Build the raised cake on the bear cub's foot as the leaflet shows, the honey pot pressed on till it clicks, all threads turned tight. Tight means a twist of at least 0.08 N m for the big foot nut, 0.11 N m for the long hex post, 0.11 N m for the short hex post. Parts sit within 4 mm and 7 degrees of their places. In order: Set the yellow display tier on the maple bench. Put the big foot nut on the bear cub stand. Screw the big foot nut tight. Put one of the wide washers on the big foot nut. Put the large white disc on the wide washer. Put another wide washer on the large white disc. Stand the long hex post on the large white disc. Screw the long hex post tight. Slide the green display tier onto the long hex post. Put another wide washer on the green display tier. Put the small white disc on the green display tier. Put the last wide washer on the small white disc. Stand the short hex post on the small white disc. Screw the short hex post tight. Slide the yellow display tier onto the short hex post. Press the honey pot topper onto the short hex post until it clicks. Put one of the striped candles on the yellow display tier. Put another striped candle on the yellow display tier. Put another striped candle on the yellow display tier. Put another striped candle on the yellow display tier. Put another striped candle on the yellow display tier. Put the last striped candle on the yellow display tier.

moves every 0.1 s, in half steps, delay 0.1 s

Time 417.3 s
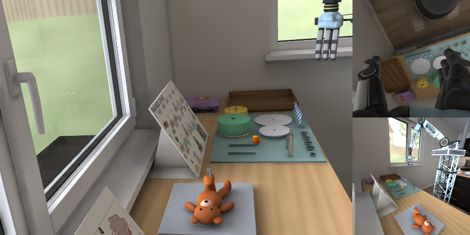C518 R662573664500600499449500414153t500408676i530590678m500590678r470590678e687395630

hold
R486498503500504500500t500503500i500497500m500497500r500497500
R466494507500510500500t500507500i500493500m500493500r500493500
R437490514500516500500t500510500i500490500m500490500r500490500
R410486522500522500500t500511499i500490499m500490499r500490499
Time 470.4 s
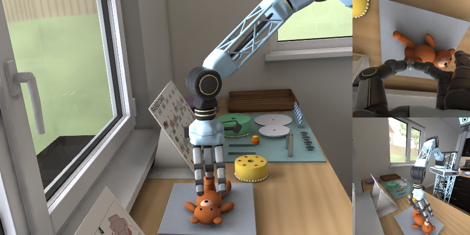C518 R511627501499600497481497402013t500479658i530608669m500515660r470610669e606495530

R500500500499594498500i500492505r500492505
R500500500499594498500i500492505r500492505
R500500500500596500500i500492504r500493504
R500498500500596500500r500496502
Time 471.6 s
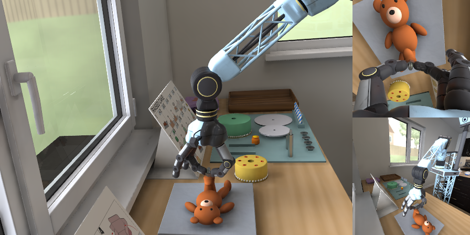C518 R511627503498600502424497565013t500479658i530594676m500515660r470595676e611495504

R502500499500594500500
R502500499500596500500
R501500497500596500500e505524457
R501500497500596500500
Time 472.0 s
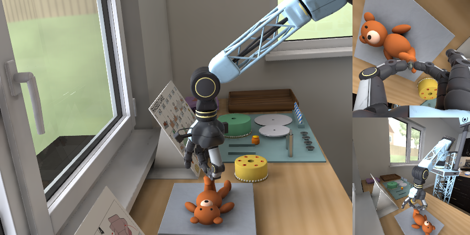C518 R511627503499600503483497599013t500479658i530594676m500515660r470595676e612499496

R502500499499594498500
R501500497499594498500
R501500497500580500500
R501500497502560499500
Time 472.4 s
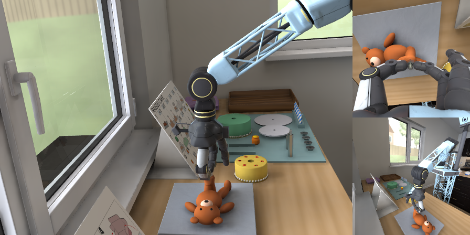C518 R512627503501600503547497588013t500479657i530594676m500516660r470595676e613503491

R500500500500534500500
hold
R500500500500502500500
hold
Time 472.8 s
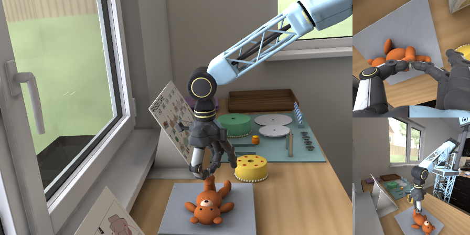C518 R512627503502600503560497580013t500480657i530594676m500516660r470595676e613504490

hold
R500500500500496500500m500489494
R500500500500494500500t500502499m500495498
R500500500499492498500t500499500m500499500
R500500500501488497500m500501500
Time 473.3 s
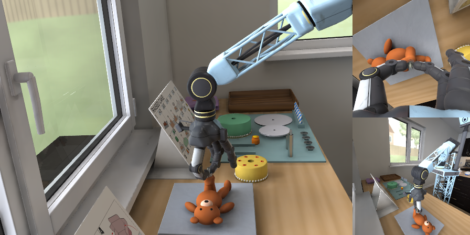C518 R512626503502600503558497581014t500479657i530594676m500516661r470595676e613504490

R500502500502472499500t500499500
R500502500500454500500t500499500m500501499
R501500502500432500500t500497500m500501499
R499500503500414500500t500493501i500506497m500506500r500505497e501482519
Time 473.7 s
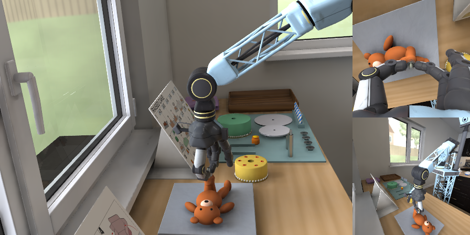C518 R512627502502600503537496593017t500478657i530594676m500518661r470595676e612502492

R500500500500406500500t500491501i500518491m500509499r500516491
R500500500500406500500i500520489r500520488
R498498501501406502500t500498500i500519488m500503500r500519488
R499498498501406502500t500502500i500513490r500513491
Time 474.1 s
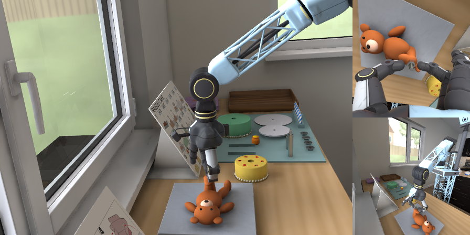C518 R511627503499600504471496596033t500470658i530611668m500526660r470611667e612498498

R500498500500406500500i500510492r500509493
R498500501500406500500i500507494m500499500r500507495
R498498501500408500500r500505496
R502498499500406500500
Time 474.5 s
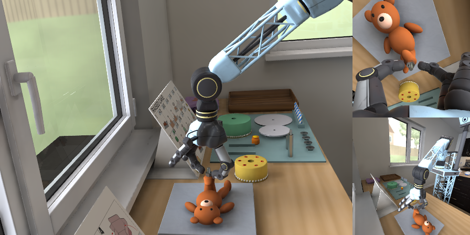C518 R511627502497600502417496556030t500473658i530623658m500526660r470623658e611495506

R502500499500404500500
R500500500500402500500e492494542
R500498500500402500500
R499498498500402500500
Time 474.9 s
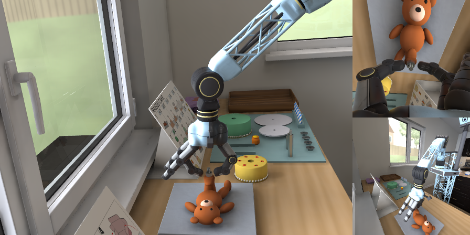C518 R511627502496600500401496489030t500473658i530624657m500525660r470624657e609493515

R500500500500402500500
R502500499500402500500
R502500499500404500500
R501498502500404500500
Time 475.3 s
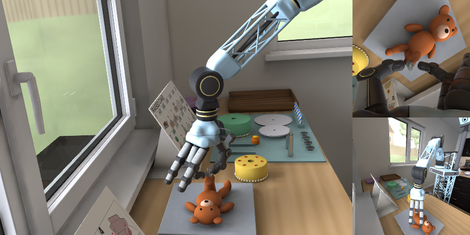C518 R511627501497600498432497426030t500473658i530624657m500525660r470625657e607493524

R501500502500402500500
R502500499500402500500
R502500499500402500500e491514531
R503500501500402500500
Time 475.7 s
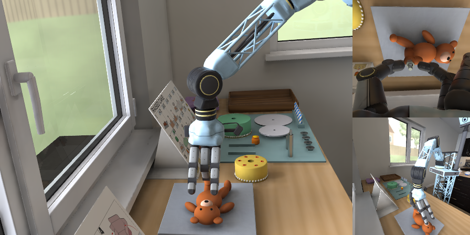C518 R512627501500600497497497400030t500473658i530624657m500525660r470625657e605496533

R503502501500416500500
R500500500500438500500
R500498500500464500500
hold
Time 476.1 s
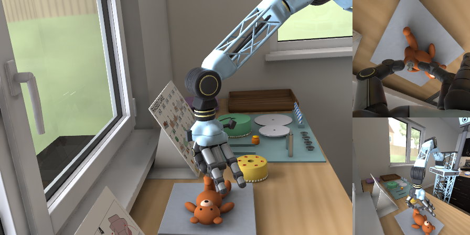C518 R512627501502600497550497413030t500473658i530624657m500525660r470625657e604498537

R501500502500498500500
hold
hold
R500500500500502500500t500503500m500496500
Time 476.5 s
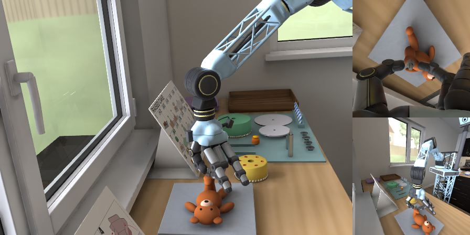C518 R512627501502600497552497415030t500473658i530624657m500525660r470625657e604498537

R501500502500504500500t500504500m500495500
R501500502500506500500t500504500m500495500
R503498501500506500500t500504500m500495500
R502498499500506500500t500503500m500495500
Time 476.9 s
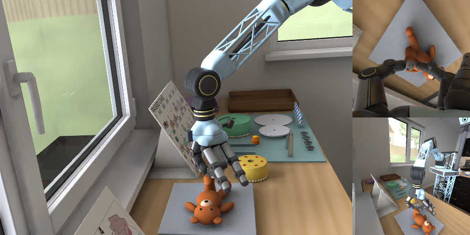C518 R512627502502600497549497413021t500476658i530624657m500520660r470625657e604498537

R500498500500506500500t500503500m500495500
R500500500500506500500t500499500m500495500
R500500500500506500500t500500499m500499499
R500500500500518500500t500502498i500498502m500495497r500498502
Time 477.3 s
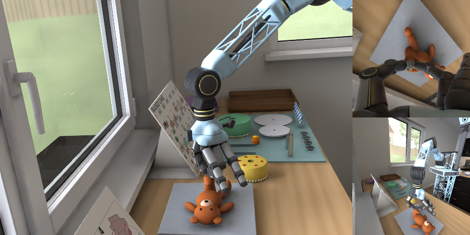C518 R512627501502600497545497411016t500477658i530624657m500516661r470625657e604497537

R498500501500536500500t500506497i500493506m500492495r500493506
R500498500500560500500t500507496m500489494
R498498501500582500500i500492506m500490495r500492506
R498498501500594500500t500507497i500492506m500489495r500492506
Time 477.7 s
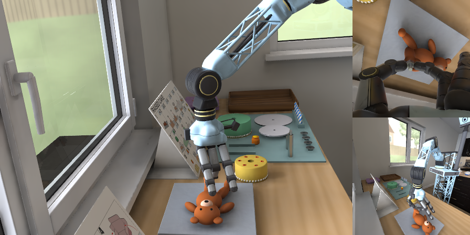C518 R512627501500600497507497400013t500479657i530618663m500515659r470618663e605496533

R500500500500596500500i500492506r500492506
R500500500498598501500i500492505r500492505
R498500501498598501500i500492505m500489495r500492505
R499500503499598498500i500492505r500492505
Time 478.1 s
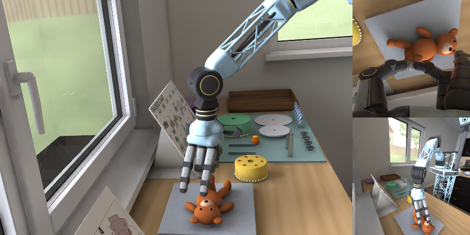C518 R511627502498600497440496420013t500479657i530608670m500515659r470608670e607493525

R501500502499596498500i500492505r500492505
R501500502500596500500i500493504r500492504
R501500502500598500500e510500447
R501500502500598500500
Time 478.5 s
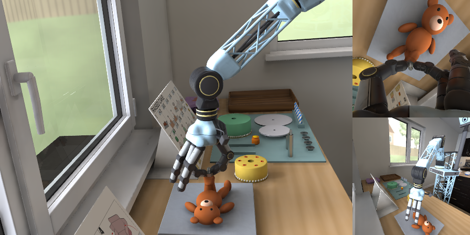C518 R511627502497600499402497478013t500479657i530600675m500515660r470598675e609493516

R501500502500596500500i500498501r500496502
R501500502500596500500
R501500502500598500500
R503502501500598500500
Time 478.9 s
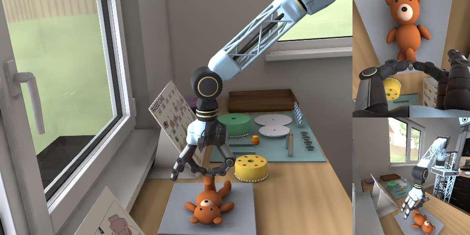C518 R511627502497600501412497547013t500479657i530598675m500515660r470595676e610495506

R503502501500596500500
R502502499500594500500
R502502499500594500500
R502502499500594500500
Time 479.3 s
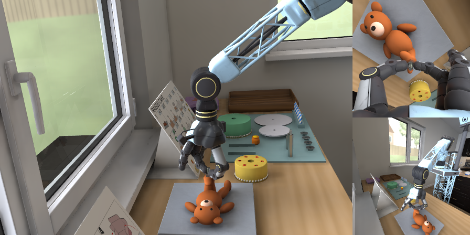C518 R511627503499600503462497592013t500479657i530598675m500515660r470595677e612498499

R502502499500592500500e505522462
R502502499499592498500
R504502499500592500500
R502502499500586500500
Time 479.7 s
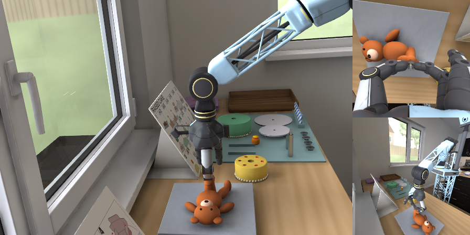C518 R512627503501600503528497596013t500479657i530598675m500515660r470595677e612502492

R502502499500568500500
R502502499499544498500
R502502499500520500500
hold
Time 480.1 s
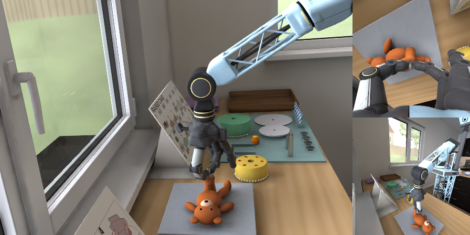C518 R512627503502600503560497580013t500480657i530598675m500515660r470595677e613504490

hold
R502502499500496500500t500505498i500499500m500490494
R502502499500494500500t500502499m500495498
R502502499500492500500t500499500i500501500m500500501
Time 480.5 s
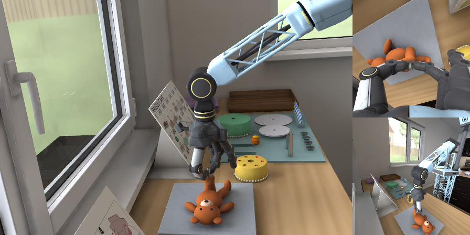C518 R512627503502600503559497581013t500479657i530597676m500515660r470595677e613504490

R502502499500488500500i500501500m500501500
R500502500500472500500t500499500
R500502500502454499500t500499500m500501500
R498500501502432499500t500497500m500502500e501490513
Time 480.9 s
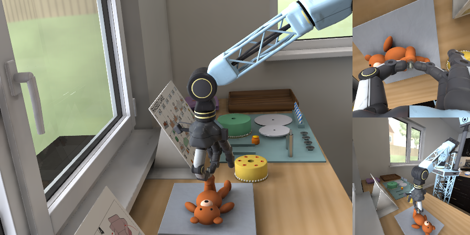C518 R512627502501600503542496591016t500478657i530598675m500517660r470595677e612503491

R498498501500416500500t500493500i500506497m500507500r500507497
R498498501500408500500t500491500i500514491m500509499r500517491
R498498501500406500500t500495500i500519488m500509499r500521487
R500500500500406500500t500499501i500517488m500503500r500519487
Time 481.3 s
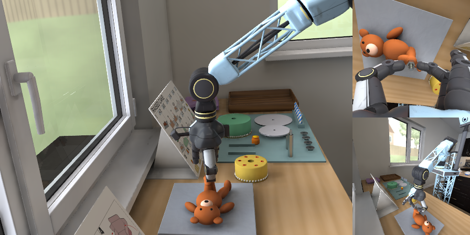C518 R511627503500600504480496598032t500471657i530610668m500526660r470609669e612500496

R500498500500408500500t500502501i500513490r500512491
R501498502500408500500r500509492
R500500500500406500500m500498500r500506495e496484534
R500500500500404500500i500505496m500499500
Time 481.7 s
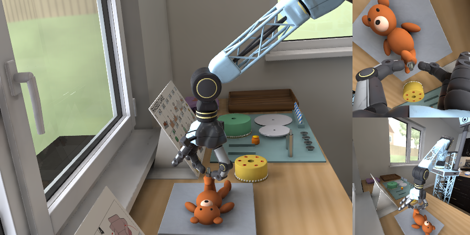C518 R511627502498600503423496563030t500472658i530620661m500526660r470622659e611496503

R500500500500402500500i500505496
R500498500498402501500
R500498500500404500500
R500498500500404500500
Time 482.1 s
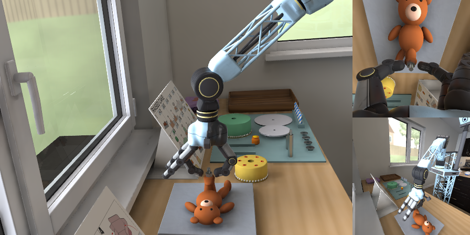C518 R511627502497600500400497498030t500473658i530623659m500525660r470624657e609493513

R499500498500404500500i500502498
R500500500500404500500
R500498500500404500500e492502542
R502498499500402500500i500503497
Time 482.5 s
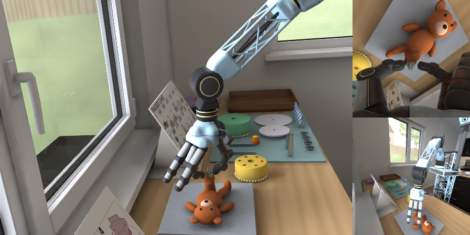C518 R511627502498600498425497434030t500473658i530623659m500525660r470624657e607493522

R501500502500402500500
R501500502500404500500
R502500499500404500500
R504500499500404500500
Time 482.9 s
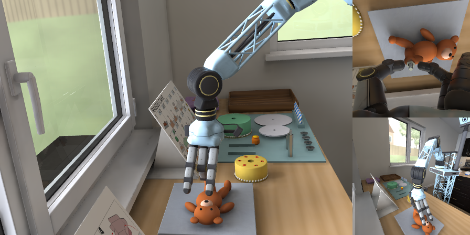C518 R511627501499600497486497401030t500473658i530623659m500525660r470624657e606495531

R503500501500404500500
R501500502500418500500
R500500500500440500500
R500500500500468500500
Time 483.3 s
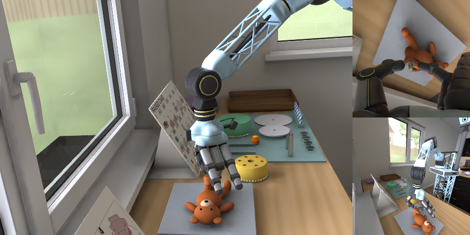C518 R512627502501600497544497410030t500473658i530623659m500525660r470624657e604498537

R502500499500488500500
hold
hold
R500500500500504500500i500502498
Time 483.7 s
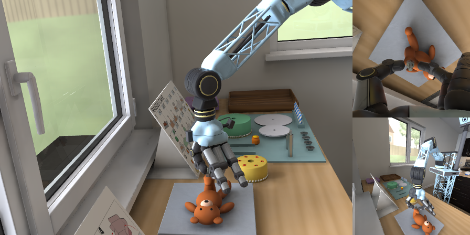C518 R512627501501600497549497413030t500473658i530623659m500525660r470624657e604498538

Rt500504500m500496500
R500500500500506500500t500505500m500495500
R500500500500506500500m500495500
R500498500500506500500t500504500m500495500
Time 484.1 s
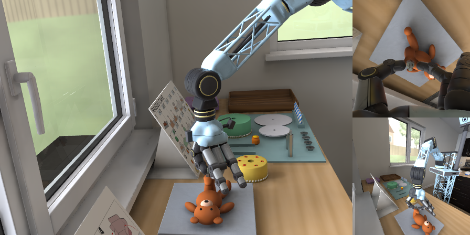C518 R512627501501600497545497411022t500476658i530622660m500521660r470624657e604498537

R500498500500506500500t500499500m500495500
R502500499500506500500m500495500
R502500499500510500500t500498499m500495500
R501500502500526500500m500495500
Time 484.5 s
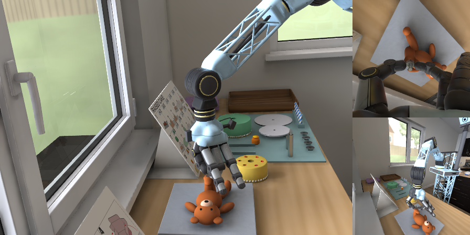C518 R512627501501600497541497409017t500476658i530621660m500516660r470624657e604497537

R499498503500544500500t500504498m500496498
R498500501500568500500t500509496i500499500m500488493r500496504e506490470
R498500501498586501500t500515493i500496503m500481487r500493506
R498498501498594501500t500514493i500493506m500479486r500493506
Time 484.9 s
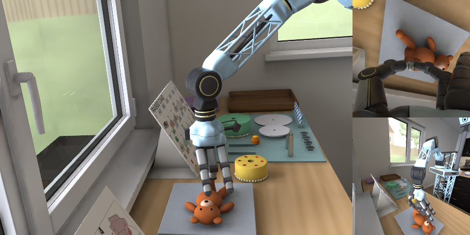C518 R512627501500600497496497400014t500478657i530617663m500514659r470621660e605495531

R499498503499594498500t500515493i500494504m500478487r500492506
R498498501499594498500i500495503r500492506
R500500500500596500500i500496503m500477486r500492506
R501500502500596500500i500492505r500492505
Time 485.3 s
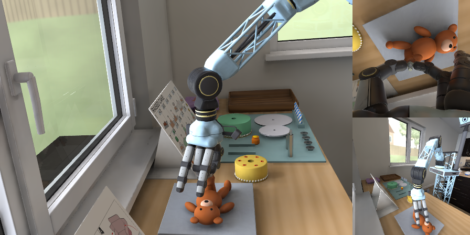C518 R511627501498600497433497425013t500479658i530610668m500515660r470612667e607494524

R501500502500594500500r500492505
R501500502500594500500i500497502e510500449
R501500502500596500500i500497501r500494503
R501500502500596500500
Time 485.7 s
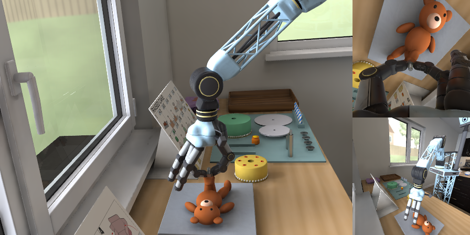C518 R511627502497600499401497485013t500479658i530605672m500515660r470604672e609494514

R501500502500594500500i500498501r500495502
R503500501500594500500i500496502r500495502
R503500501500594500500i500495502r500495502
R503500501500594500500i500496502r500495502
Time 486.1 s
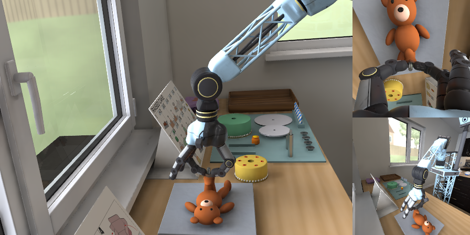C518 R511627502497600502414497551013t500479658i530599674m500515660r470597675e610495506

R503500501500594500500i500497501
R503500501500596500500i500497501
R504500499500596500500
R504500499500594500500e505522457
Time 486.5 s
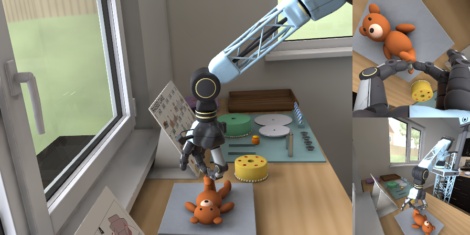C518 R511627503499600503467497594012t500479658i530595676m500515660r470594676e612498498

R504500499500594500500
R504502499500596500500
R502502499499596498500
R502502499499594498500
